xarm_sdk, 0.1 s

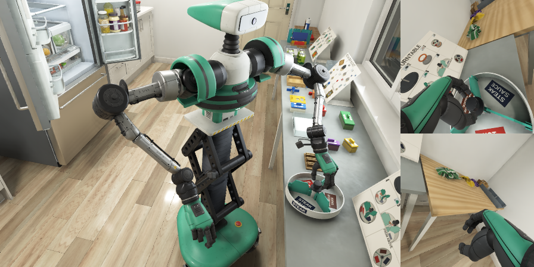R 349 -404 137, 18 -3 -98, 97 -17 18, 29, tips 15 25 124, 23 69 125, 7 69 126, -10 40 66, -22 39 60. L 440 166 112, 0 0 -100, -96 27 0, 42, tips 15 -18 124, 24 -75 125, 6 -75 125, -10 -40 66, -21 -39 60. Base. Camera 739 -776 943, -62 53 -58, 64 77 2
right.set_servo_cartesian([349.1, -404.5, 136.5, 169.7, -0.1, 79.9])
right.set_gripper_position(261)
right.move_thumb(15.1, 24.7, 124.2)
right.move_index(23.3, 68.9, 125.5)
right.move_middle(6.5, 69.3, 125.5)
right.move_ring(-9.7, 40.0, 65.7)
right.move_little(-21.7, 39.0, 59.6)
left.set_servo_cartesian([440.4, 166.0, 112.2, -180.0, -0.2, -105.4])
left.set_gripper_position(371)
left.move_thumb(15.2, -18.3, 124.3)
left.move_index(23.6, -75.2, 125.2)
left.move_middle(6.5, -75.3, 125.4)
left.move_ring(-9.9, -40.5, 65.9)
left.move_little(-21.2, -38.7, 59.8)
base.move(0.0, 0.0, 0.0)

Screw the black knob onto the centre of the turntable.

right.set_servo_cartesian([349.3, -404.7, 136.3, 169.7, -0.1, 79.9])
left.set_servo_cartesian([439.2, 166.8, 111.9, -180.1, 0.3, -77.4])
left.set_gripper_position(370)
left.move_thumb(14.9, -18.3, 124.8)
left.move_middle(6.4, -74.9, 125.5)
left.move_ring(-10.0, -40.5, 65.9)
left.move_little(-20.9, -38.6, 59.9)
base.move(-0.1, 0.1, 0.0)
